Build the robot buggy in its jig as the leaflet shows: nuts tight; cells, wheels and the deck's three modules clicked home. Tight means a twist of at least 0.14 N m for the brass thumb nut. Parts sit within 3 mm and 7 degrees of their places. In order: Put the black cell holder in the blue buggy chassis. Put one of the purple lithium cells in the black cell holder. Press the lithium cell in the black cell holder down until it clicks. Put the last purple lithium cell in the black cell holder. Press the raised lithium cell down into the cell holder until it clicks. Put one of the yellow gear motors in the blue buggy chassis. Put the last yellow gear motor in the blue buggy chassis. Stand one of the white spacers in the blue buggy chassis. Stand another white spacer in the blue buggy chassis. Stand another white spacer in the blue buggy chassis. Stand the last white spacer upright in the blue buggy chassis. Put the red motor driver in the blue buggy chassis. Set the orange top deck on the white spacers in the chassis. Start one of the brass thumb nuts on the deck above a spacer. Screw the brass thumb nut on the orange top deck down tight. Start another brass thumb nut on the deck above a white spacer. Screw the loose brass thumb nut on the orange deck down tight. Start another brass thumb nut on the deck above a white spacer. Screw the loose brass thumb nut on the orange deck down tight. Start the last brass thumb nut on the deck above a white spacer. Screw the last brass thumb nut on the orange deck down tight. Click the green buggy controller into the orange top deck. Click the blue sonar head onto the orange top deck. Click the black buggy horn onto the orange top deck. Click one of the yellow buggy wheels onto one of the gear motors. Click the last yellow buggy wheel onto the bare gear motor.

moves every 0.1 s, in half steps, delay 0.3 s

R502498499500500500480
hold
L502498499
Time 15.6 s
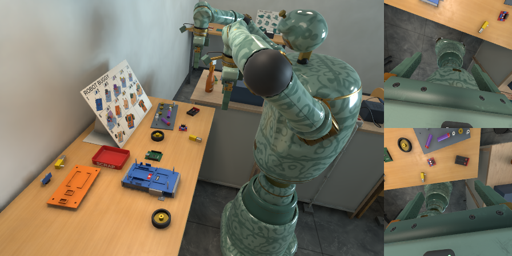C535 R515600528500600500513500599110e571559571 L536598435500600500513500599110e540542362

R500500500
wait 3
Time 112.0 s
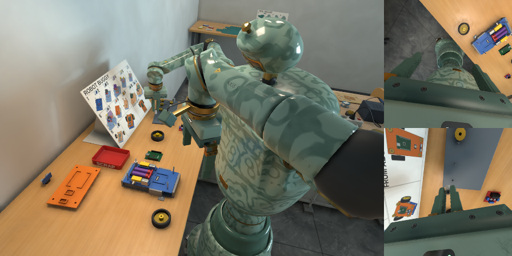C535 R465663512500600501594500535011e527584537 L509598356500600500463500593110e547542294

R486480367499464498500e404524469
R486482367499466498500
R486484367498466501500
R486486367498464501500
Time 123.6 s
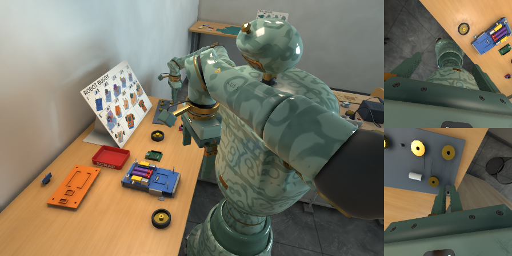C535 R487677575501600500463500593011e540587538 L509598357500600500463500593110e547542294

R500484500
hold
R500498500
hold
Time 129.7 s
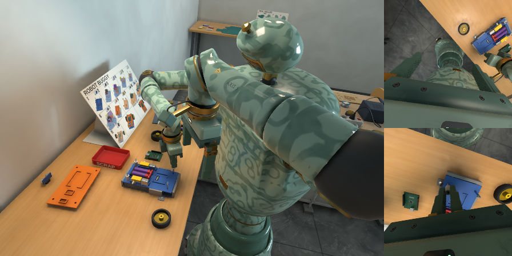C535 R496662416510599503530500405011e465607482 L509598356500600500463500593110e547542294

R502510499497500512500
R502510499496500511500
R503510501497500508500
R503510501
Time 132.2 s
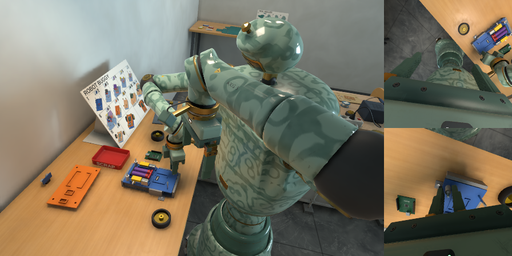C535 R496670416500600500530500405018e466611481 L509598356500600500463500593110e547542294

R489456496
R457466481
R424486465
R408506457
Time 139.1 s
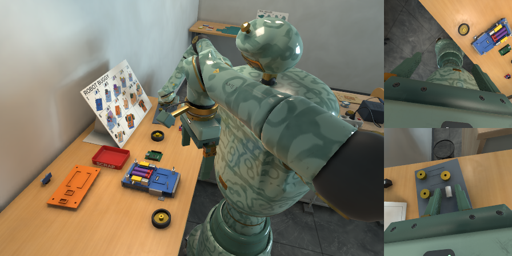C535 R483679558507571570600500491030e518580534 L508598356500600500464500593110e547542294

R502506499
R500506500
R500500500
hold
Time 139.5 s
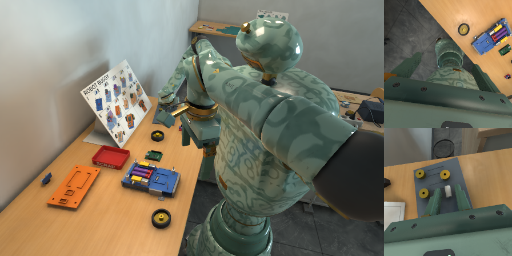C535 R483679558507571570600500491030e518580534 L508598356500600500464500593110e547542294

hold
hold
hold
hold
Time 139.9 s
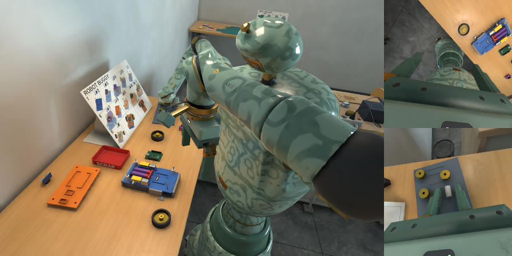C535 R483679558507571570600500491030e518580534 L508598356500600500464500593110e547542294

R500498500
R500496500500500500470
hold
hold
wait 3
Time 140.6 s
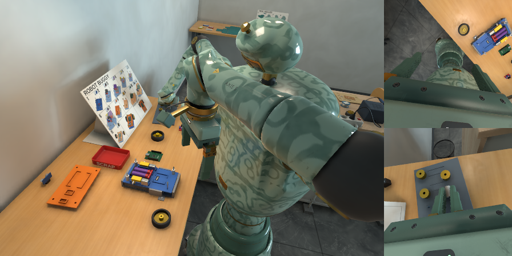C535 R483679558507571570600500491010e518580534 L508598356500600500464500593110e547542294

R503492501
R501484497498502501500
R501474482490508502500
R499468463477518503500
R501474441460536508500
R499484422445550515500
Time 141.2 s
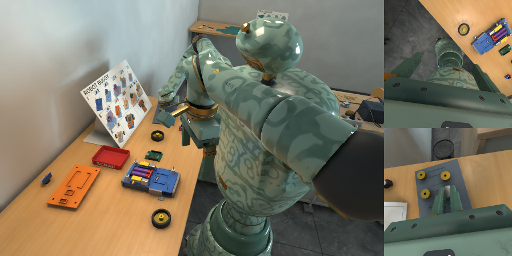C535 R483676556508573568599500488010e520578535 L508598356500600500464500593110e547542294

R495492411438556522500e553498508
R490496406438556529500e562508508
R488500405441556536500
R486500406446556541500
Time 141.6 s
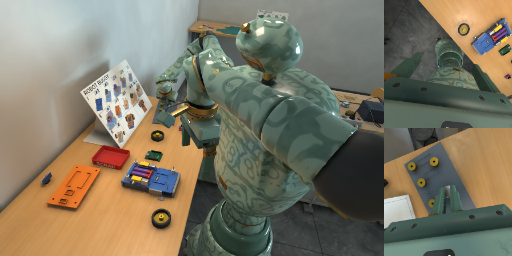C535 R483672542516592536591501458010e528574535 L508598356500600500464500593110e547542294

R483502409451556547500
R480506413455558552500e599542497
R478510418461558556500e600560490
R478512423466556558500e604582479
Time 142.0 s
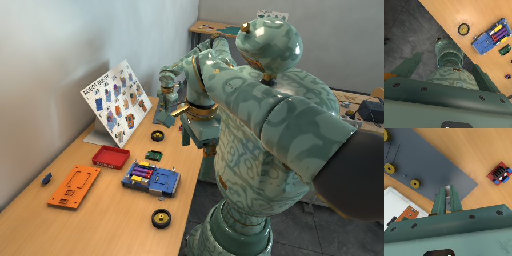C535 R480672523494600496567501426010e544578536 L508598356500600500464500593110e547542294

R478518429473554559500e605606466
R483522440479548557500e602624448
R486520456485536546500e580614444
R491516473491524530500e549576457 Le500500500
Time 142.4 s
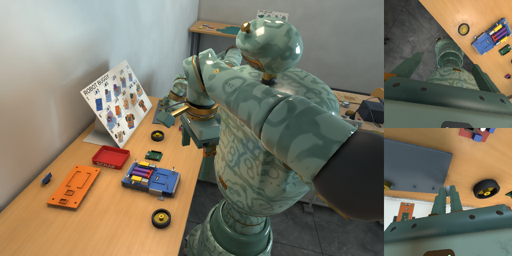C535 R475675506446583486527502404010e565594532 L508598356500600500464500593110e547542294

R497512488497512514500e515532480
R500508496
hold
hold
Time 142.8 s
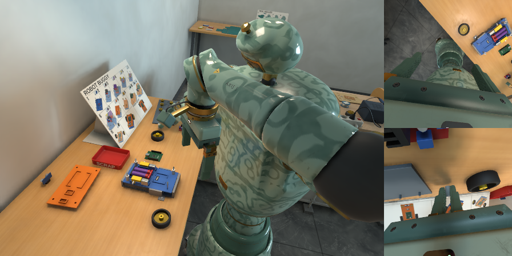C535 R473678501430571492512500401010e576611524 L508598356500600500464500593110e547542294

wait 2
R500504500
R500506500
R500506500
R500504500
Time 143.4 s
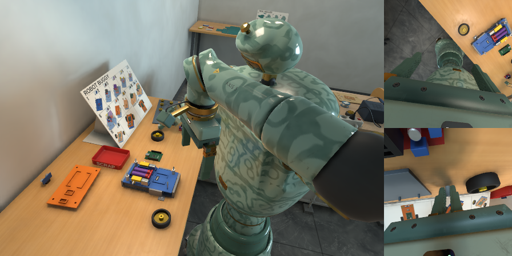C535 R473679501430571492512500401010e576611523 L508598356500600500464500593110e547542294

R500500500
hold
hold
hold
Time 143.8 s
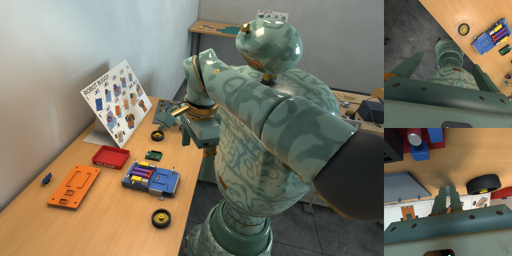C535 R473680501429570492512500401010e576612523 L508598356500600500464500593110e547542294

hold
hold
R500500500500500500511
hold
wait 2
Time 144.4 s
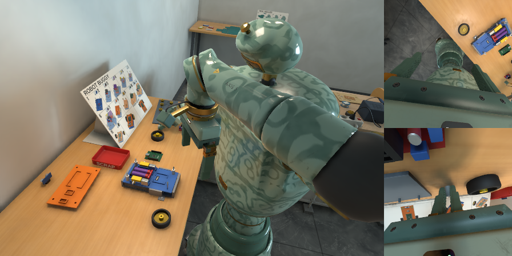C535 R473680501430571492512500401016e576612523 L508598356500600500464500593110e547542294

hold
R500494500
R500488500
R503476501501504491500
R503466503502508480500
R502468504502514460500
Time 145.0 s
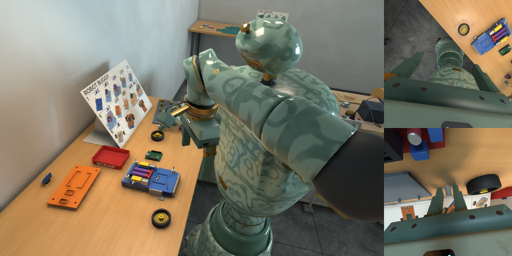C535 R473679501430571492512500401021e576611524 L508598356500600500464500593110e547542294

R500480504503520436500
R498492501501524421500
R497498497498526420503
R496498495496522434500
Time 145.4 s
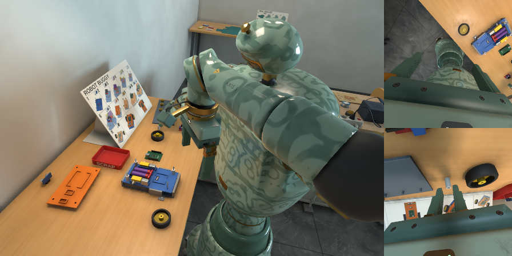C535 R473673502445584497505500400021e562601532 L508598356500600500464500593110e547542294

R498498494496516454500
R499498498498508475500
R500498500500504489500
hold
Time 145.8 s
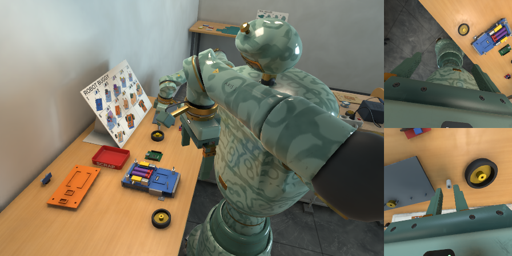C535 R473673501493600500488500401024e534593537 L508598356500600500464500593110e547542294

R500500500
hold
R500508500
R501518497
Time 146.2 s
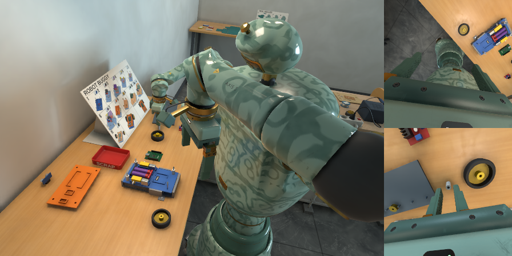C535 R472673501500600500485500401024e531593537 L508598356500600500464500593110e547542294

R501524497
R500524500e493510499
R501516502
R500506500
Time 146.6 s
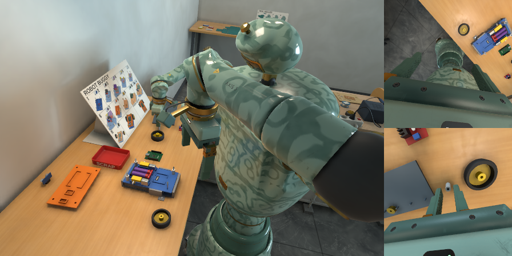C535 R472676501500600500486500401024e529593537 L508598356500600500464500593110e547542294

hold
hold
R500500500500500500476
hold
hold
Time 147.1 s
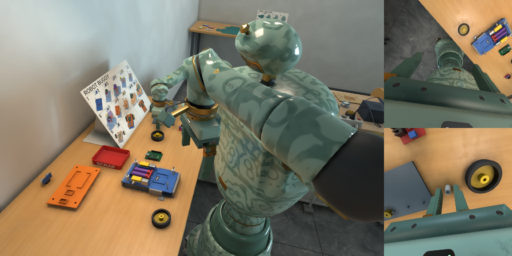C535 R472678501500600500485500401024e529594537 L508598356500600500464500593110e547543294

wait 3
R502492499
R497482499
R481470486
R464460467500504500500
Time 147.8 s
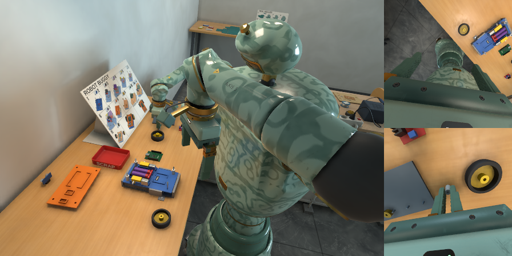C535 R472678501500600500485500401011e529594537 L508598356500600500464500593110e547543294

R456452432500506500500
R460446402500508500500
R475446380500510500500
R490452374498512501500
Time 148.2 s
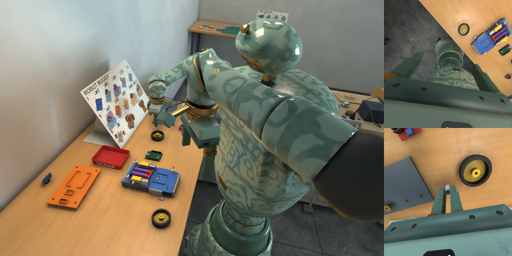C535 R467671496500600500484500401011e522593536 L508598356500600500464500593110e547543294

R501458369498512501500
R507460369498510501500e392474442
R514464370500510500500e394470430
R518466368500510500500e394472415
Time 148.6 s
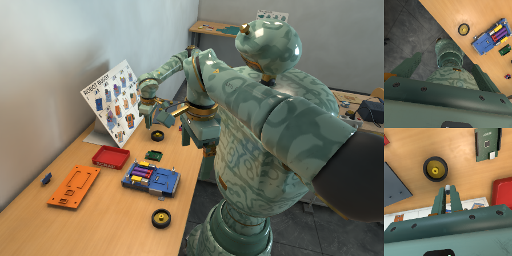C535 R463661471500600500476500403011e501591528 L508598356500600500464500593110e547542294

R527474369497512499500e403480405
R529478370497512499500
R536482371497510499500
R543486371497510499500
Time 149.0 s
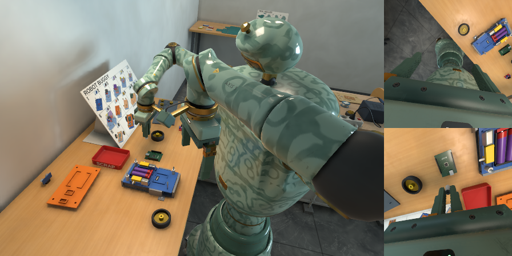C535 R466653441499600501468501405011e479585511 L508598356500600500464500593110e547542294

R550494372497510499500
R559506379497512499500
R570522394498512501500e469522372
R576536418498510501500e482530388
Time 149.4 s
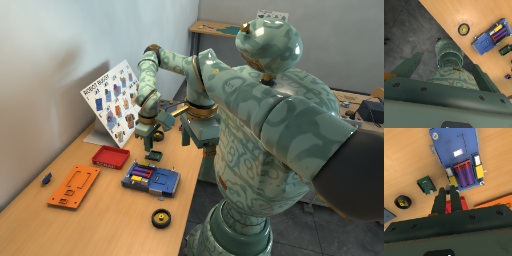C535 R475650414500600501461501408011e463585485 L508598356500600500464500593110e547542294

R562538452497506499500
R542532482497504499500
R521518498
R509508501
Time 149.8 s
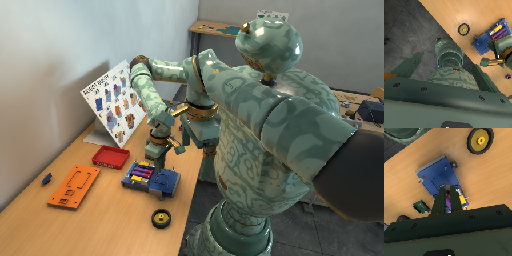C535 R488655397499600501455500411011e459590462 L508598356500600500464500593110e547542294

hold
hold
hold
R500502500
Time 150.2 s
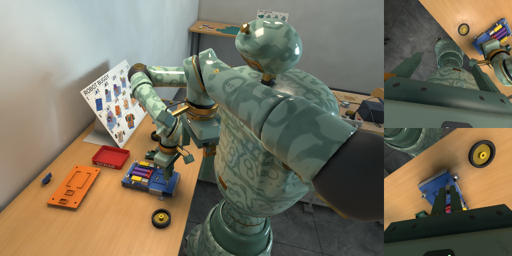C535 R492659396500600500454500411011e459592460 L508598356500600500464500593110e547542294

R500506500
R500510500498500496500
R500510500498500494500
R501510502496500491500
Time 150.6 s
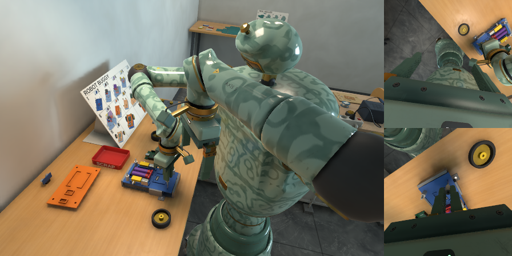C535 R492660396500600500454500411011e459593460 L508598356500600500464500593110e547542294

R499508503494500487500
R498510501494500487500
R498510501
R500510500498500501500
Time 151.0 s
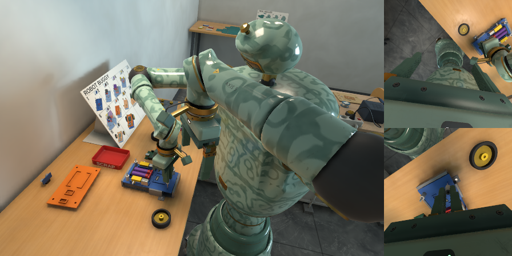C535 R492662396506600497454501411011e459596464 L508598356500600500464500593110e547542294

R500510500503500507500
R500510500505500511500
R500510500505500511500
R500512500504500509500
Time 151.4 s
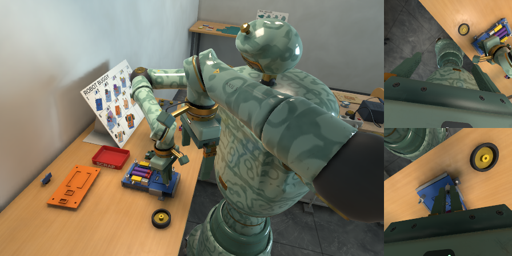C535 R492664396508600496454500411011e459598464 L508598356500600500464500593110e547542294

R502512499505500507500
R502512499
R502510499501500502500
R501510502
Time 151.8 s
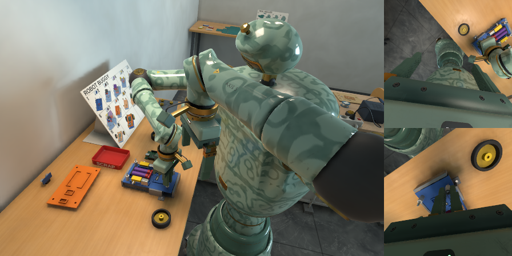C535 R492666396501600500454500411011e459597460 L508598356500600500464500593110e547542294

R501510502
R500512500
R502510499
R502506499
